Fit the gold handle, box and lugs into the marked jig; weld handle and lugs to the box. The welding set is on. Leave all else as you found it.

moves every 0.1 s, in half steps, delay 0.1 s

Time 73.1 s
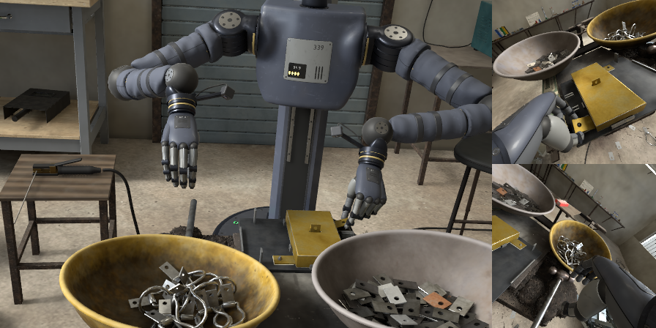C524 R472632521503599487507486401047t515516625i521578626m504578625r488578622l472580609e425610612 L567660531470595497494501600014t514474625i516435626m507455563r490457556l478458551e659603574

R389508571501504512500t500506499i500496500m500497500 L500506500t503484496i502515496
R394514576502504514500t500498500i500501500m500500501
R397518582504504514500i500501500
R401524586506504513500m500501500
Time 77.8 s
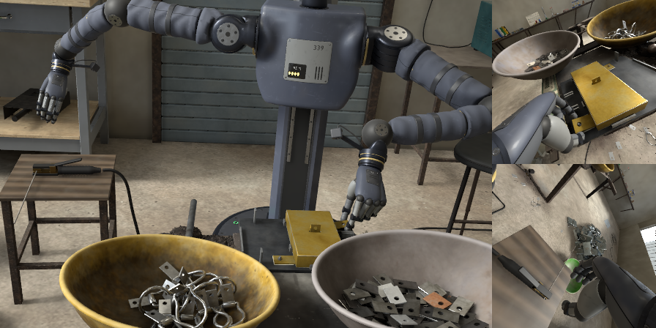C524 R351663683469595507514512402045t515517624i521577625m504577625r488578622l472579609e412572665 L567661531470595497494501600017t515475625i516432626m507455563r490457556l478458551e659604574

L500498500t500508500m500502507r500502506l501502505
R502500500 L500492500m500502507r500501504l500501503
L500482500t500501499i499499499m500500506r500503504l501501505
L502468500t500498500m500499505r500502504l501501504
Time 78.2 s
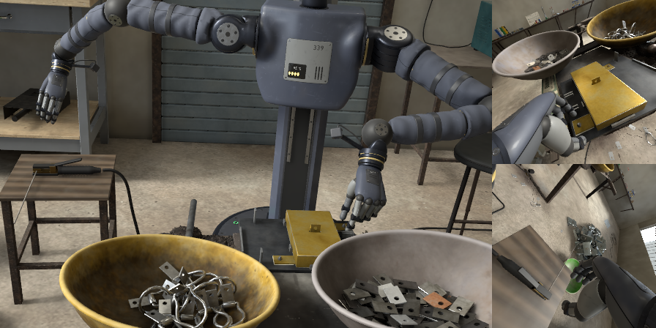C524 R351663682469595507514512402045t515517624i521577625m504577625r488578622l472579609e412572665 L567660531470595497494501600027t515483625i516426626m507457569r490459560l478460555e659604574

L504454500t500497500e504474496
L504438500498500500500r500500502e507466495
L502426502496502500500r500500502l500500501e510462497
L496412500492508501500i500501500
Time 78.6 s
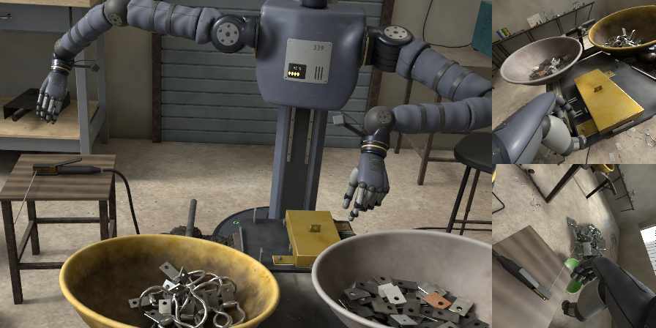C524 R351663682469595507514512402045t515517624i521577625m504577625r488578622l472579609e412572665 L567651531470595497494502600025t515481624i515426625m507456574r490461564l479461558e660599574

L492402499488514501500r500499501
L488396501484520502500r500499501
L484394502482524502500
L482400502480524502500
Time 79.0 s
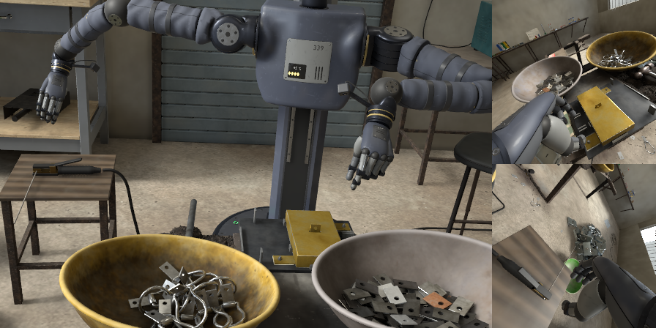C524 R351663682469595507514512402045t515517624i521577625m504577625r488578622l472579609e412572665 L566631531468594491503510599024t515481624i515426625m507456574r490460566l478461559e662591574

L484410500482520502500e506462501
L488432499486516502500
L492454501492510503500
L496478500496506502500
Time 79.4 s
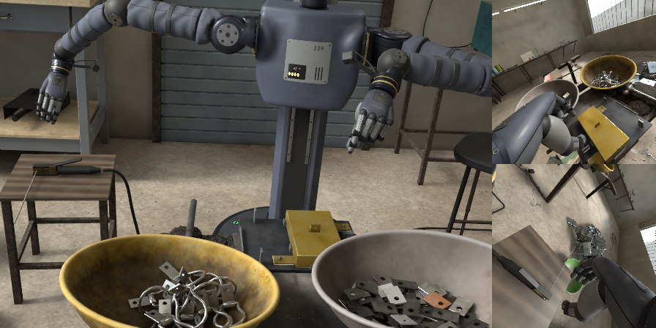C524 R351663682469595507514512402045t515517624i521577625m504577625r488578622l472579609e412572665 L562610531465592484519524595024t515481624i515426625m507456574r490460566l478461559e663583574

hold
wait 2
L502500500
hold
R500506500 L500506500
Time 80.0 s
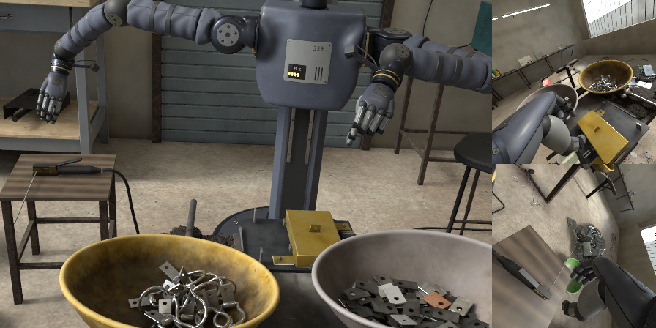C524 R351663682469595507514512402045t515517624i521577625m504577625r488578622l472579609e412572665 L562609531464592484520525595024t515481624i515426625m507456574r490460566l478461559e664583574

R500520500e497526492 L500520500e498518498
R500534500e497540494 L500534500e498534498
R500546500e500548498 L500546500e500546498
R500550500e500552500 L500552500e500550500
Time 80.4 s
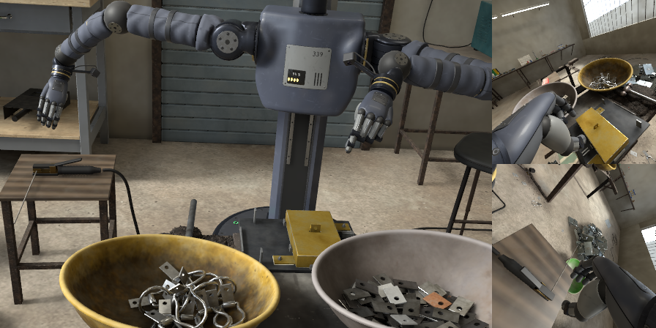C524 R351669682469595507514512402045t515517624i521577625m504577625r488578622l472579609e412577664 L562614531464592484520525595024t515481624i515426625m507456574r490460566l478461559e664587574

R500556500e498558500 L500558500e500552500
R500552500e500554500 L500554500e500550500
R500550500e500550500 L500548500e500548500
R500544500e500544502 L502542500e500546500
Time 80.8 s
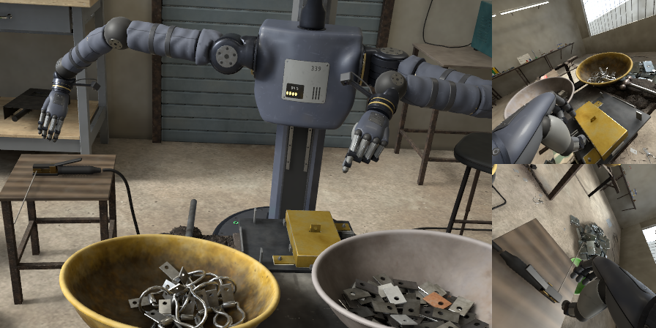C524 R351680682469595507514512402045t515517624i521577625m504577625r488578622l472579609e412588664 L562626531464592484520525595024t515481624i515426625m507456574r490460566l478461559e664598575

R500544500e500544502 L502542500e500546500
R500544500e500546500 L500546500e500546500
R502546500e500546500 L500548500e498546498
R500546500e500546500 L500546500e498546498
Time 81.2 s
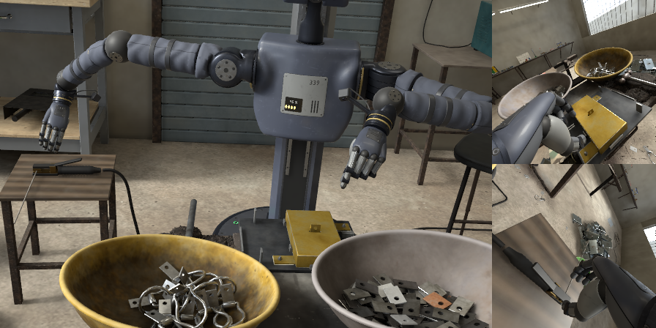C524 R351690682469595507514512402045t515517624i521577625m504577625r488578622l472579609e412598664 L562636531464592484520525595024t515481624i515426625m507456574r490460566l478461559e664608575

R500540500e500542500 L500540500e498544498
R500530500e500532500 L500530500e498536498
R500516500e500518502 L500516500e498520498
hold
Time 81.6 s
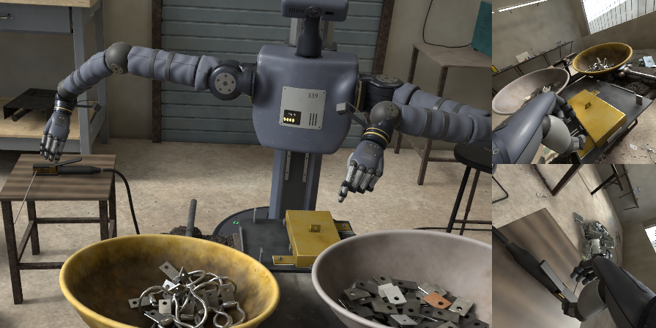C524 R351698682469595507514512402045t515517624i521577625m504577625r488578622l472579609e412607664 L562643531464592484520525595024t515481624i515426625m507456574r490460566l478461559e664617574

hold
hold
hold
hold
R500508500
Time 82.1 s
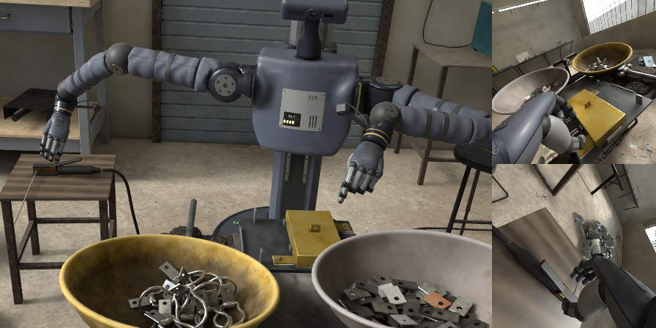C524 R351698682469595507514512402045t515517624i521577625m504577625r488578622l472579609e412608664 L562644531464592484520525595024t515481624i515426625m507456574r490460566l478461559e664618574

R500518502
R502528502500502498500
R502536502500504498500
R500538502
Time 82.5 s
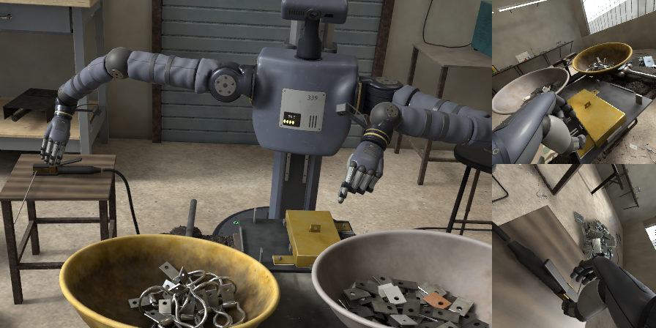C524 R351702682470595507513511402045t515517624i521577625m504577625r488578622l472579609e412611664 L562644531464592484520525595024t515481624i515426625m507456574r490460566l478461559e664618574

R500534502
R500530500
R500526500
R500518500
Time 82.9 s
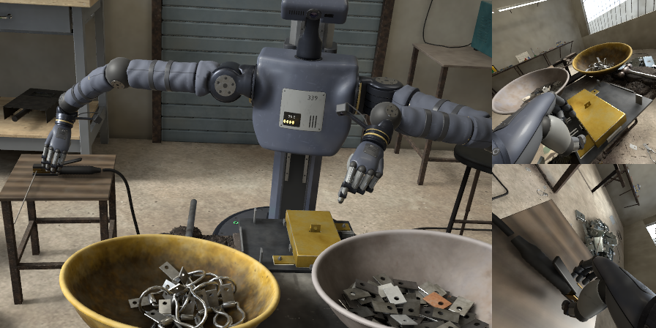C524 R351709683470595507513511401045t515517624i521577625m504577625r488578622l472579609e411618663 L562644531464592484520525595024t515481624i515426625m507456574r490460566l478461559e664618574

R500512500
hold
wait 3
Rt500504500i500496500m500496500r500496500l500497500
R500502500t500505500i500495500m500495500r500495500l500496500
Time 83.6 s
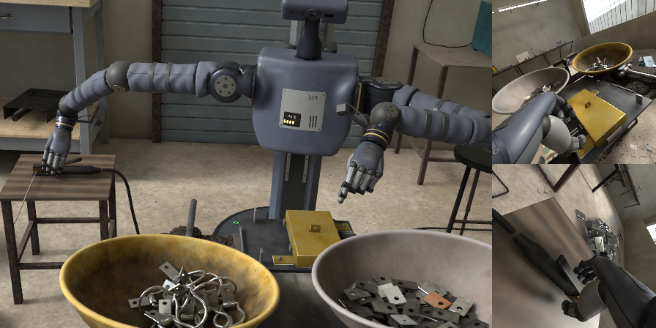C524 R351711683470595507513511401045t515517624i521576625m504577625r488578622l472579609e412621663 L562644531464592484520525595024t515481624i515426625m507456574r490460566l478461559e664618574

Rt500505500i500495500m500495500r500495500l500496500
R500502500t500504500i500495500m500495500r500495500l500496500
Rt500503500i500495500m500495500r500495500l500495500
Rt500503500i500495500m500495500r500495500l500495500
